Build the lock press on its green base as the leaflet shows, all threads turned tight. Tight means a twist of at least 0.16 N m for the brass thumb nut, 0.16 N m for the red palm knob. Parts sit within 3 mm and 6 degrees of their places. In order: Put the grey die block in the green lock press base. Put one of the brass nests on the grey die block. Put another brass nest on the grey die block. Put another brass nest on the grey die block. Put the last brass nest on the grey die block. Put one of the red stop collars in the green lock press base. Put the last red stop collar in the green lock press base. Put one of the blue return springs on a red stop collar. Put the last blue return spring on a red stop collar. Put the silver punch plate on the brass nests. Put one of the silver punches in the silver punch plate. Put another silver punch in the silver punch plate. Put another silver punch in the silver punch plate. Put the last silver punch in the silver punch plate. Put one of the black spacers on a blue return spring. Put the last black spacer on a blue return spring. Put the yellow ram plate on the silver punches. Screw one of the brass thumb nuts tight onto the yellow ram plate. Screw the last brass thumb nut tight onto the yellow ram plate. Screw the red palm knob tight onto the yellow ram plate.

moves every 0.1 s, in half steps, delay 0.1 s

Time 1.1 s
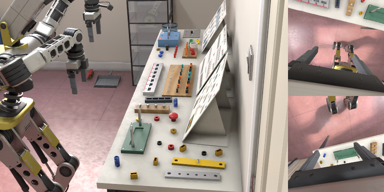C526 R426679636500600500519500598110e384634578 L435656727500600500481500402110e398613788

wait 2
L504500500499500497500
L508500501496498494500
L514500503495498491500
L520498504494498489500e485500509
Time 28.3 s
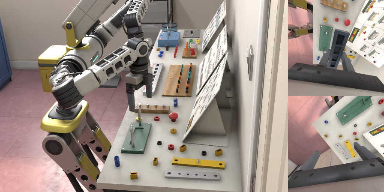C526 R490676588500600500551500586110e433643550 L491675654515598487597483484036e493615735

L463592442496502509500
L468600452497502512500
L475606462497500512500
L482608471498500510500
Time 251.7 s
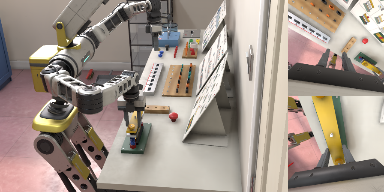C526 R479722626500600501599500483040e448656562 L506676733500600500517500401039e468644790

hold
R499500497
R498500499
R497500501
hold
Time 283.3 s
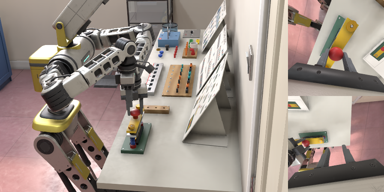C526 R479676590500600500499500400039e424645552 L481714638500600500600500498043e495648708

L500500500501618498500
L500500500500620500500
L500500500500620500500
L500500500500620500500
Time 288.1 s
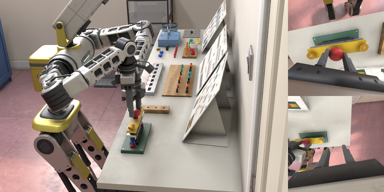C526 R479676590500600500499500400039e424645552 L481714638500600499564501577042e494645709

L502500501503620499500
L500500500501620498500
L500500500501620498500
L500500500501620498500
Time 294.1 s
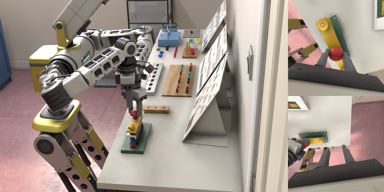C526 R479676590500600500499500400039e424645552 L481715638500600500570500428043e496652709

L500502500500620500500
L500502500500620500500
L500502500500618500500
L500502500498618499500
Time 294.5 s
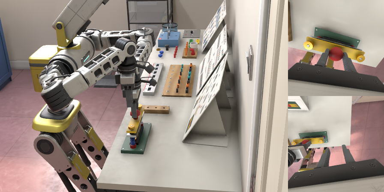C526 R479676590500600500499500400039e424645552 L481715638500600501476501403043e496654709

L500502500497620501500
L500502500499620502500
L500502500500602500510
L500502500500520500500e500494504
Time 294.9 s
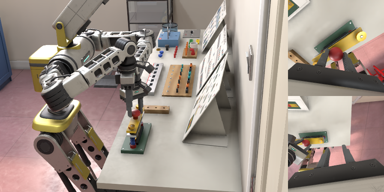C526 R479676590500600500499500400039e424645552 L481715638500600500410500456043e496656709

L500500500500432500500
L500498500500388500500
L500500500498380499500
L500500500498382499500
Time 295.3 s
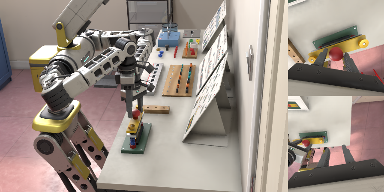C526 R479676590500600500499500400039e424646552 L481715638500600500432501426053e496655709

L500500500499382502500
L500500500499380502500
L500500500500380500500
L500500500500382500500
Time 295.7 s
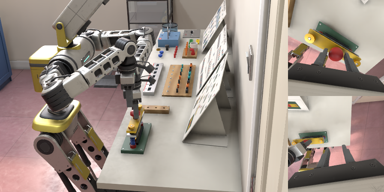C526 R479676590500600500499500400039e424646552 L481715638500600500515500401053e496653709

L500500500498382499500
L500500500498380499500
L500500500500380500500e497484497
L500500500500382500500
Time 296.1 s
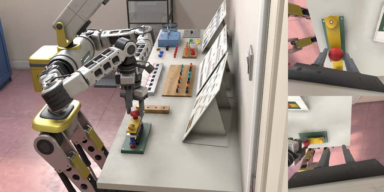C526 R479676590500600500499500400039e424646552 L481715639500600500592500460053e495652709

L501500498500382500500
L498500499499380502500
L500500500498380499500
L500500500498382499500
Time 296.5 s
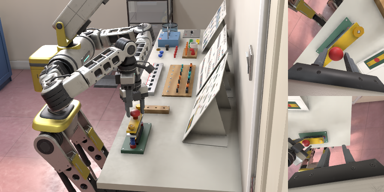C526 R479676590500600500499500400039e424645552 L481715638500600500593500537053e495649708

L500500500500382500500
L500500500499380502500e493478495
L500500500500380500500
L500498500500382500500
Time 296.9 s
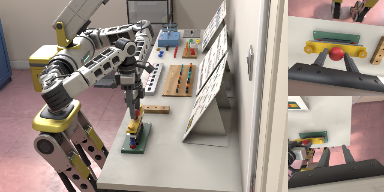C526 R479676590500600500499500400039e424645552 L481715638500600500519500598053e494645708

L500500500500382500500
L500500500499380502500
L500500500500388500500
L500500500500432500500
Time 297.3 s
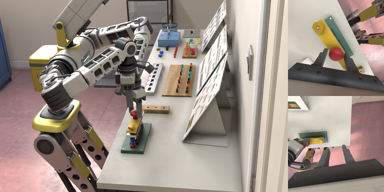C526 R479676590500600500499500400039e424645552 L481715638500600500444500583053e493641707

L500500500500476500500
hold
hold
L500500500500550500460
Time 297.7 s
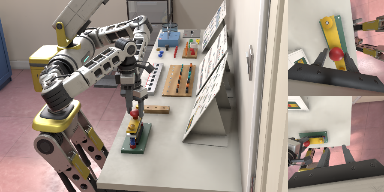C526 R479676590500600500499500400039e424645552 L481715638500600500421500562053e492639707

L500500500500600500460
L500500500500618500460
L500500500500620500490
L500500500500620500490
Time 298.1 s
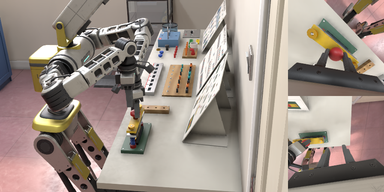C526 R479676590500600500499500400039e424645552 L481715638500600500468500595043e493642707

L500500500501618498490
L500500500501618498500
L500500500503620499500
L500500500503620499500
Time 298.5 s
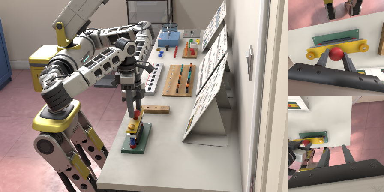C526 R479676590500600500499500400039e424645552 L481715638500600499563501577043e494646708

L502500501503620499500
L502500501503620499500
L502500501501618498500
L500500500501618498500
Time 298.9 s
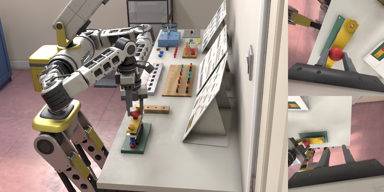C526 R479676590500600500499500400039e424645552 L481715638500600500600500498043e495650709

L500500500501620498500
L500500500500620500500
L502500501500618500500
L500500500500618500500
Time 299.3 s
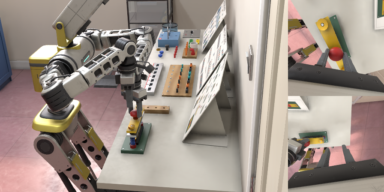C526 R479676590500600500499500400039e424645552 L481715638500600500561500421043e496652709

L500500500500620500500
L500500500498620499500
L500500500498620499500
L500500500498620499500
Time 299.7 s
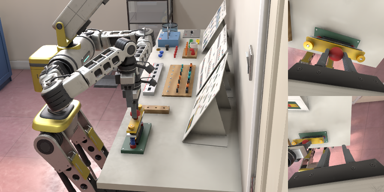C526 R479676590500600500499500400039e424645552 L481715638500600501488501401043e496654709

L500500500497618501500
L500500500499618502500
L500500500500604500510
L500500500500524500500
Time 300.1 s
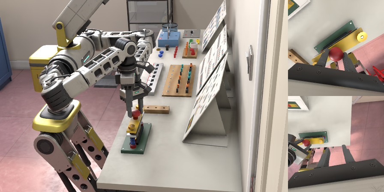C526 R479676590500600500499500400039e424645552 L481715638500600500411500455045e496656709

L500500500500438500500
L500500500500422500500e499488502
L500500500500444500500
L500500500500458500500
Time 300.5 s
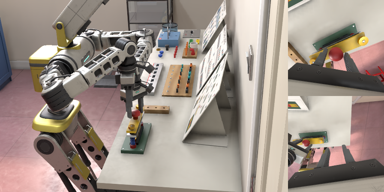C526 R479676590500600500499500400039e424646552 L481715638500600500425500434053e496655709

L500500500500462500500
L500500500500462500500
L500500500498456499500
L500500500498428499500
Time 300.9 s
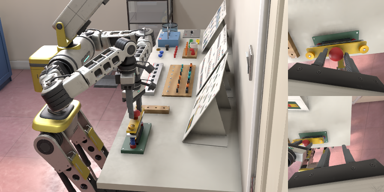C526 R479676590500600500499500400039e424646552 L481715638500600500453500412053e496654709

L500500500499398502500
L500500500499384502500
L500500500500382500500
L500500500500382500500
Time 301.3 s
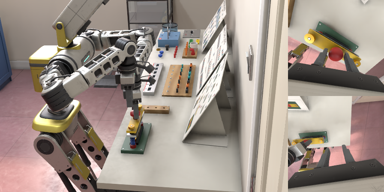C526 R479676590500600500499500400039e424646552 L481715638500600500526500403053e496654709

L500500500500380500500
L500500500500380500500
L500500500498382499500
L500500500498382499500e497484497
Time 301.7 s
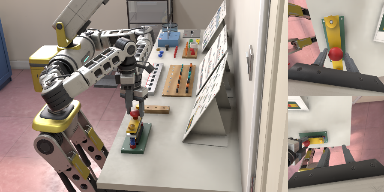C526 R479676590500600500499500400039e424646552 L481715638500600500587500450053e495652709

L500500500500380500500
L500500500499380502500
L500500500499382502500
L500500500500382500500
